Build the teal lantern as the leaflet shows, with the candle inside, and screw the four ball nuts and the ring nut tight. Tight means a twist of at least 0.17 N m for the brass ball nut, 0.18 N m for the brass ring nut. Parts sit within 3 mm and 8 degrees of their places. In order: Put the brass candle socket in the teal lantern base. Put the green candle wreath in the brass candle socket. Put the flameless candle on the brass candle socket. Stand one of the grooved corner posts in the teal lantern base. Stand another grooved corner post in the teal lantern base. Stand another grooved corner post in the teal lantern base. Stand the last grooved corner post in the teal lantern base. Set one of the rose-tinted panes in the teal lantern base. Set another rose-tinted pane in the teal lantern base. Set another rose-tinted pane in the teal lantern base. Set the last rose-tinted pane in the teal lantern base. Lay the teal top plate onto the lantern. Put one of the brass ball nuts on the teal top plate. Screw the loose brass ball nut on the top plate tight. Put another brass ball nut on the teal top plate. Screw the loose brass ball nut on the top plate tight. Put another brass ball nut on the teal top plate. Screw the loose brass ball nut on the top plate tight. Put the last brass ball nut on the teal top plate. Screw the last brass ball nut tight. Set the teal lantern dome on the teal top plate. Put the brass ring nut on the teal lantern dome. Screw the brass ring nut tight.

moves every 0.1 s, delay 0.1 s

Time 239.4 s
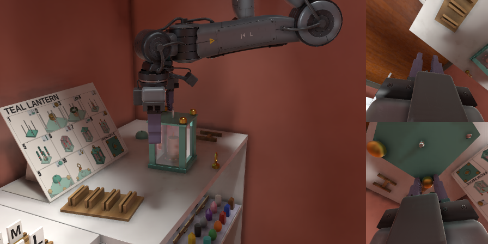C517 R483586563500600500419500441032e556515591 L483572447500600500494500600024e571504451

R499500500500443500500e499500501
R500500499500446500482e498500501
R499500500500461500500e500500500
R501500501500478500500e501500499
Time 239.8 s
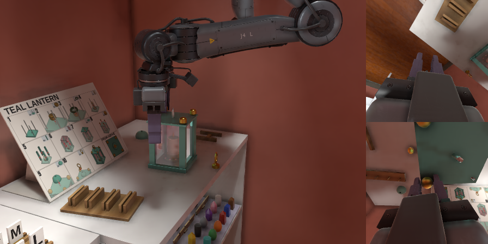C517 R483586563500600500488500401032e556515591 L483572447500600500494500600024e571504451

R500500500500490500500
R500500500
hold
hold
hold
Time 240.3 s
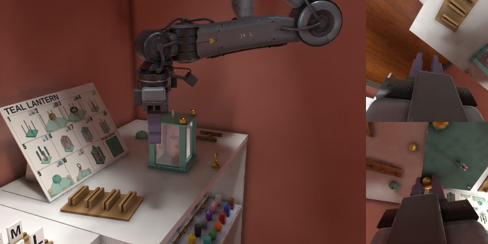C517 R483586563500600500502500400024e556515591 L483572447500600500494500600024e571504451

hold
R500500500500525500500
R500501500500550500500
R500501500500557500500
R500501500500557500500
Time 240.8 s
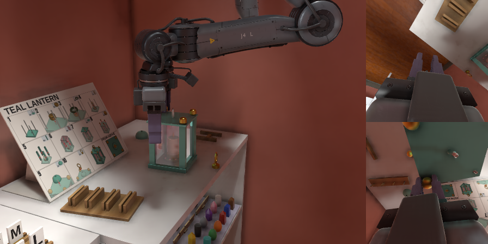C517 R483586563499600500455500411024e559515587 L483572447500600500494500600024e571504451

R500501501500557500500
R500501501500557500500
R500501501500558500500
R500501501500558500500
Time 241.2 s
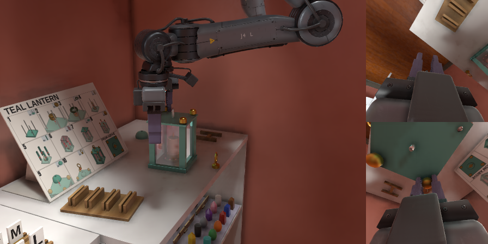C517 R483586563500600501403500477024e566515582 L483572447500600500494500600024e571504451

R500501501499557500500
R501501501499557500500
R501501501500558500500
R501501501500557499500
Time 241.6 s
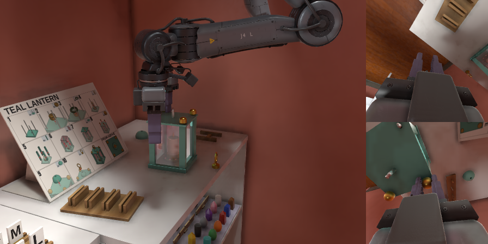C517 R483586563500600500421500561024e570514579 L483572447500600500494500600024e571504451

R501501500500557499500
R501501500500557499500
R501501500500557500500
R501501500500557500500
